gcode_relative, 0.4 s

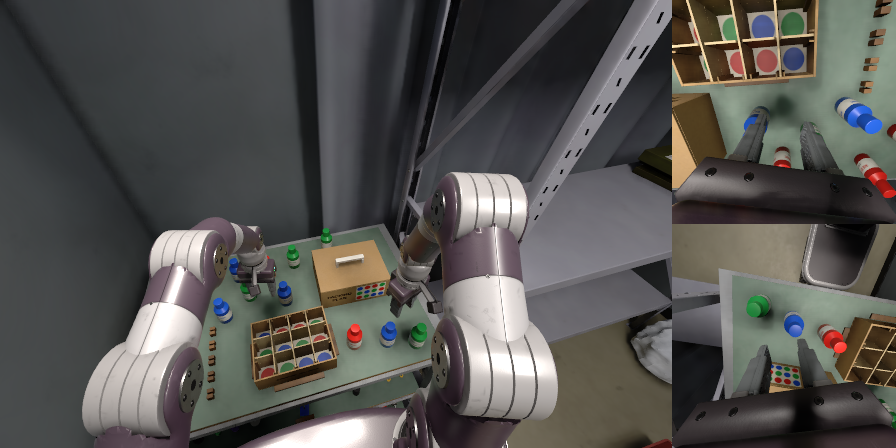R 365 -290 201, 0 0 -100, -36 93 0, 38. L 543 69 149, 1 0 -100, 23 97 0, 48. Base. Camera 23 -22 879, 70 -18 -69, -25 -97 0

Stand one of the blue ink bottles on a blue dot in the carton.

T2 G91 G1 X10.6 Y-19.0 Z-3.6 A-0.5 B-2.0 C-1.8 S47.7
